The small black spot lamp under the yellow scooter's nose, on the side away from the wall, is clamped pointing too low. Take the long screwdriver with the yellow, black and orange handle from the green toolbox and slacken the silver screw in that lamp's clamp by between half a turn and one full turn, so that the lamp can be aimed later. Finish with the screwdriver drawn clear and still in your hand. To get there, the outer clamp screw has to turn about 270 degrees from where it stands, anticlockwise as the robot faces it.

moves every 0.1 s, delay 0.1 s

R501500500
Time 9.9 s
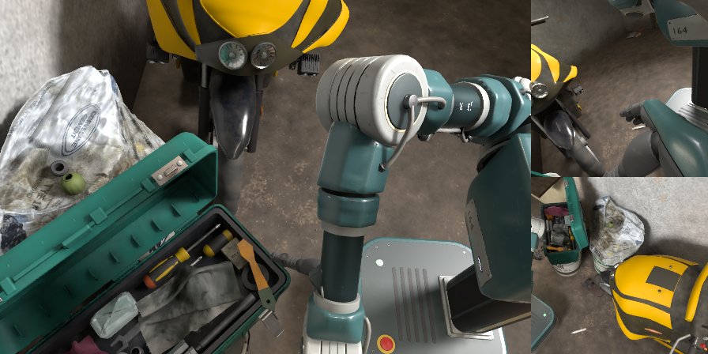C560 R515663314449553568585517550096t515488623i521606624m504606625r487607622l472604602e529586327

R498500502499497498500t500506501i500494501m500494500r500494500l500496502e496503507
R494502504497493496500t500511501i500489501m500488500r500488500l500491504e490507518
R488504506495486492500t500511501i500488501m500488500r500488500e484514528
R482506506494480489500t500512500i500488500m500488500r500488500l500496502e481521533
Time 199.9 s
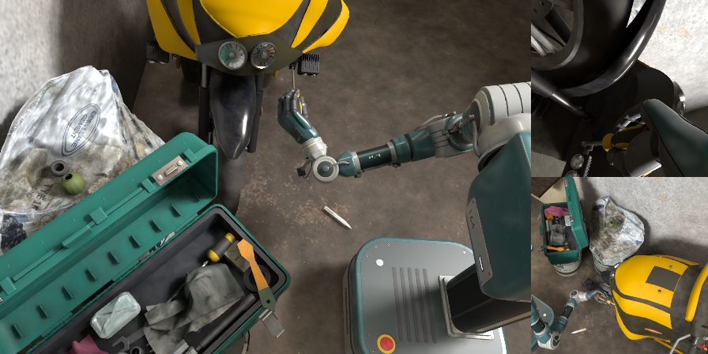C560 R518708435512487598408462506017t516529624i522564625m504558623r488558622l472560610e614699397

R501499505500500479500
R501499505500500479500
R501500505501500479500
R501499505501500479500
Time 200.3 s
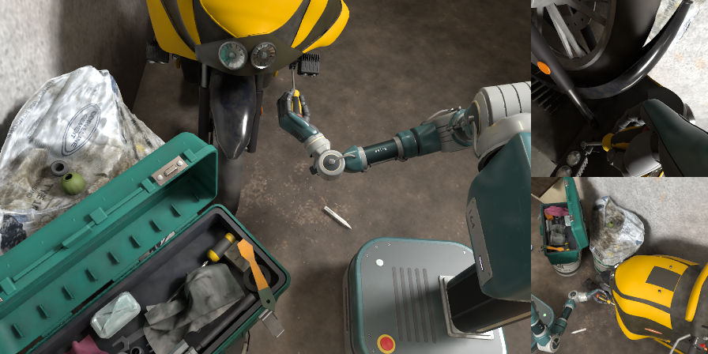C560 R518708435507483598400493506017t516529624i522564625m504558623r488558622l472560610e618696400

R501499504501500479500
R501499505500500479500
R501499505500500479500
R501499504500500479500
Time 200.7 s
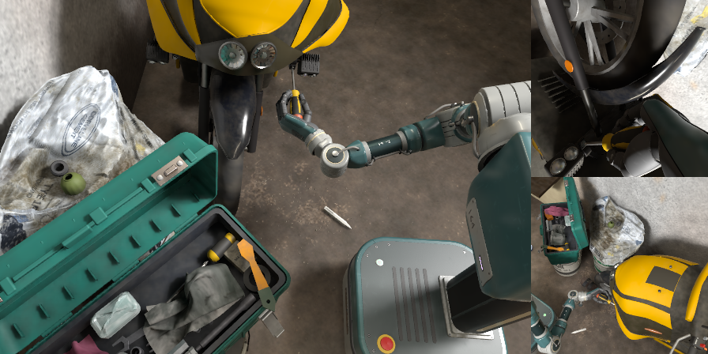C560 R518708435502481598403522506017t516529624i522564625m504558623r488558622l472560610e619694403

R501500505501500479500
R500499505501500479500
R501499504500501479500
R501499504500501479500
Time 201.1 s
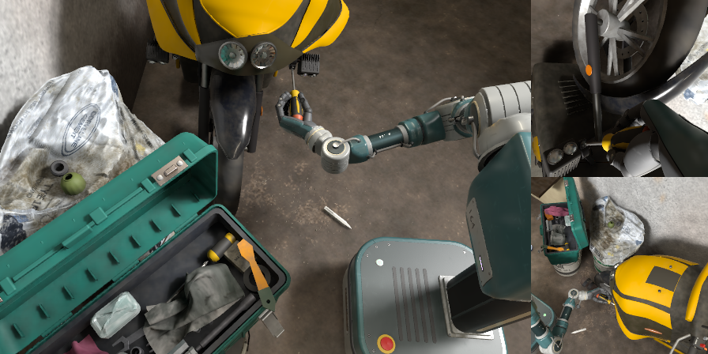C560 R518709435496480598413548507017t516529624i522564625m504558623r488558622l472560610e617692406

R501499505500500478500
R501499505500500479500
R501499504500500479500
R501499504500500479500
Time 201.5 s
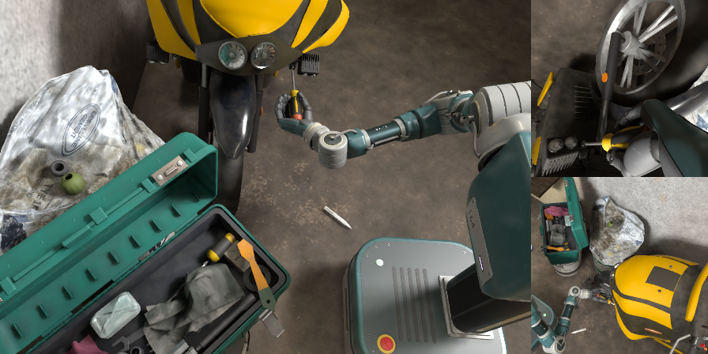C560 R518709435491481598428569507017t516529624i522564625m504558623r488558622l472560610e615691408

R500499504500500479500
R500499504500500479500
R501499504501500479500
R501499504501500478500
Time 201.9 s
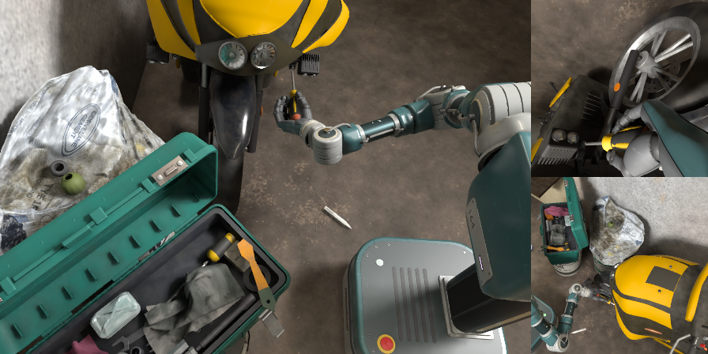C560 R518709435485484598453588508017t516529624i522564625m504558623r488558622l472560610e609689412

R501499504500500478500
R501498504500501479500
R501499505500501479500
R501499504500500479500
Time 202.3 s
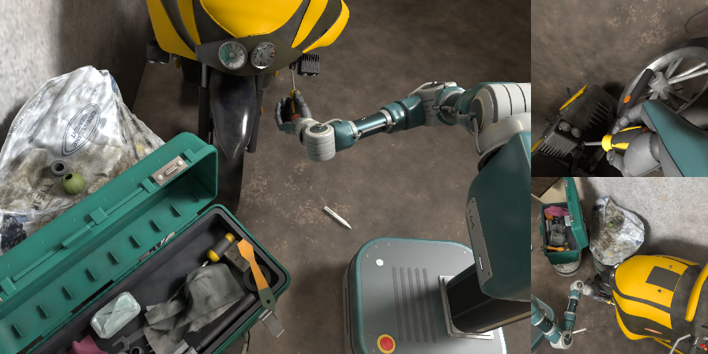C560 R518709435481487597477597509017t516529624i522564625m504558623r488558622l472560610e604688413

R501499504500500483500
hold
hold
hold
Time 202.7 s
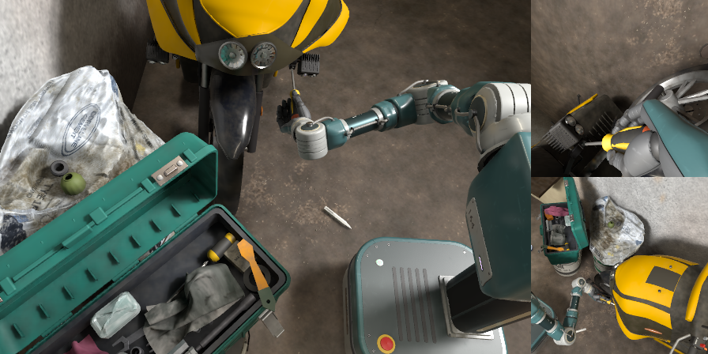C560 R518709435479490597499600510017t516529624i522564625m504558623r488558622l472560610e600688414

R500499498
R500499496
R501499492
R501499489
R501499490
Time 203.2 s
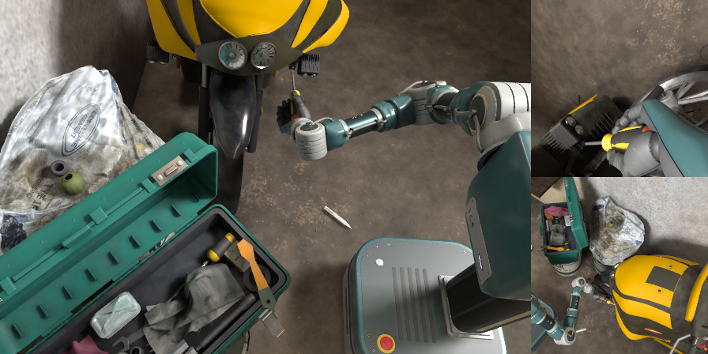C560 R518709434479491597499600509018t516529624i522564625m504558623r488558622l472560610e599689413

R500499495
R500499498
R500499500
R501499500
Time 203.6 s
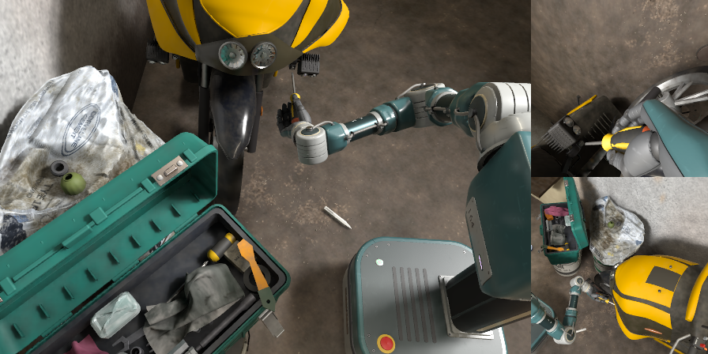C560 R518709432479491597499600509018t516529624i522564625m504558623r488558622l472560610e599689412

R501499500500500503500
R500499499500500510500t504533486i498479492m501494498
R500499500500500520500
R500499500499500529500
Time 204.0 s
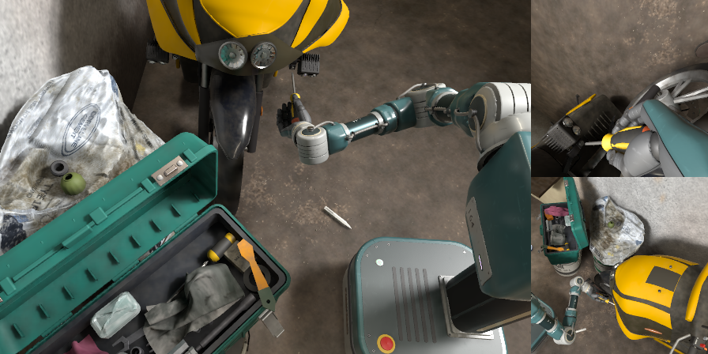C560 R518709432480490597493599509018t516529624i522564625m504558624r488558622l472560610e600689412

R500499500499500534500
R500499499500500537500
R500499500500500537500
R500499500500500537500
